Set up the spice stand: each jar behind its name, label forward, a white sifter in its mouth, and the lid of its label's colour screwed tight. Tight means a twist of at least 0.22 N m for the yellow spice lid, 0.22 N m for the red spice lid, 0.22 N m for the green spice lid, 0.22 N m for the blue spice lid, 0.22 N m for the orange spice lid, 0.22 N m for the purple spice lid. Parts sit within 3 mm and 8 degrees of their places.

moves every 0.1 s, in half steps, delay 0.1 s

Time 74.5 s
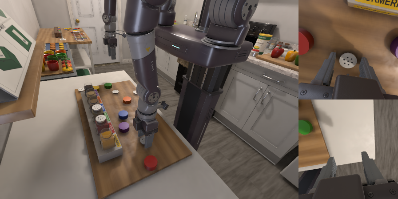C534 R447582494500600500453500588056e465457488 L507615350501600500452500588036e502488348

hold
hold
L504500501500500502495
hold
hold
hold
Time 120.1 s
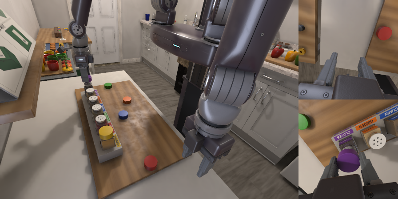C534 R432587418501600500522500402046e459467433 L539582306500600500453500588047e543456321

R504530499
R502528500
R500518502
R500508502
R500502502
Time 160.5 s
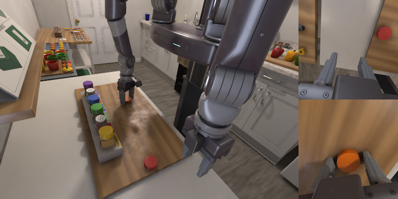C534 R482615420500600501553499585062e474489412 L539582306500600500453500588047e543456321

hold
hold
hold
R500498502500500500494
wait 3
R502488502500498500500
R498474502500494500500
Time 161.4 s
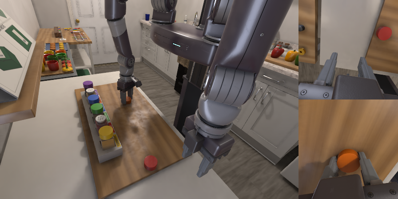C534 R481615420500600501553499585046e474488412 L539582306500600500453500588047e543456321

R484444496500478500500
R469416490500458500500
R452400485500434498500
R438398479500414498500
R435416477502404500500
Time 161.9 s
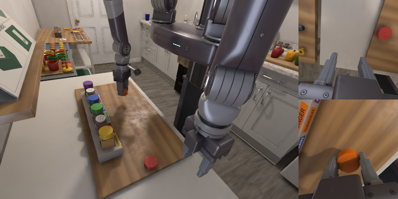C534 R471593416501600500507500600046e473465418 L539582306500600500453500588047e543456321

R437442477502404500500e499456522
R442470480500402500500e492484515
R452488481500400500500e487502506
R461498488500398500500e488508500
R469498492500396502500e490508501
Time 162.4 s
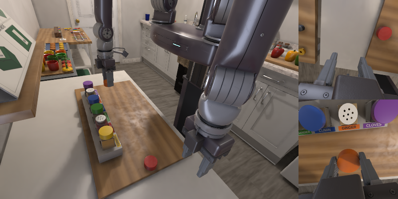C534 R457585410501600501424500565046e471460422 L538582306500600500453500588047e543456321

R475498492500396502500e492506499
R477498493500396500500e492506499
R478498495500396500500e492508501
R479498493500396500500e492508499
R479498493500396500500e492508499
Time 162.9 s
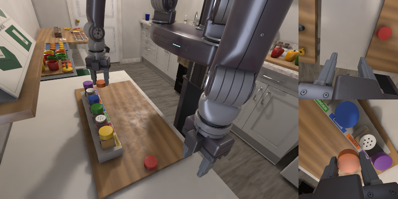C534 R451585408501600501402501482046e468462422 L539582306500600500453500588047e544456322

R479498493500396502500e492508499
R478500495500396502500e492508499
R479498493498396500500e490508501
R479498493500396500500e492508501
R478498495500396502500e494508501
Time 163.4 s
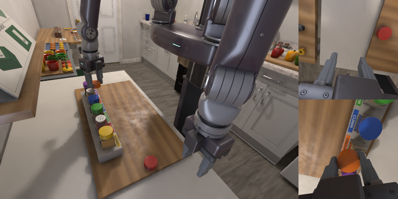C534 R445585405500600501461501408046e466464422 L539582306500600500453500588047e544456322

R480498495500402500500e493510503 Le500500500
R480498495500412500500
R486498496500438500500
R494498499498466500500
R498498502498484500500
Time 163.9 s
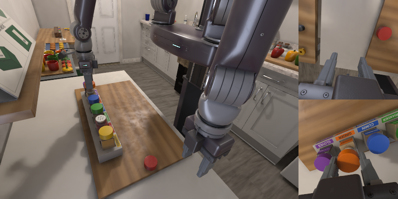C534 R440585403500600501535501406046e465465422 L538582306500600500453500588047e544456322

hold
R502498502
hold
R502502502
R502512500
R502524498
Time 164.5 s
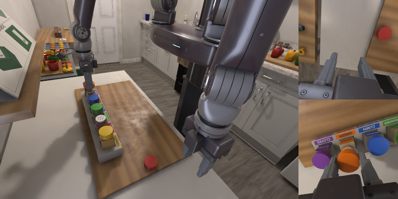C534 R440586403500600500539500408046e465466422 L539582306500600500453500588047e544456322

R502532500
R502530502
R502520502
R500508502
R501504504
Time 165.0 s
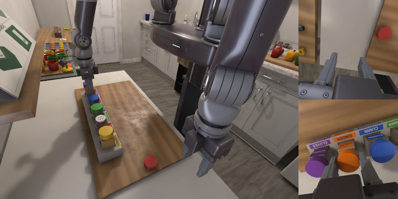C534 R440593402500600500539500408046e463472421 L539582306500600500453500588047e544456322

hold
hold
R502502502500530500500
R502502502500564500500
R502502502500592500500
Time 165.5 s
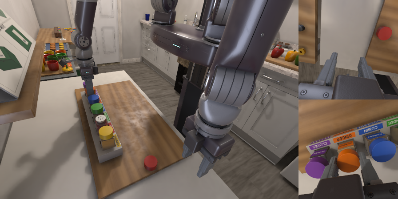C534 R440593402500600500524500403046e463472421 L539582306500600500453500588047e543456322

R502502502500610500500
R502502502500616500500
R502502502500618500500
R502502502500620500500
R500502502500618500500
